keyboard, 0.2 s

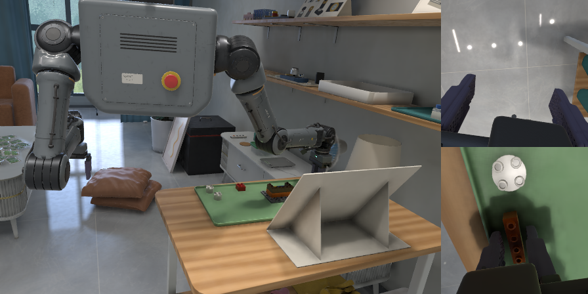R 474 565 1373, 0 100 0, 33 0 -94, 30. L -506 525 1146, 0 100 0, 99 0 10, 94. Base. Camera 591, 2 31 95, 100 -8 0

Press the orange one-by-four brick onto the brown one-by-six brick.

R> x30
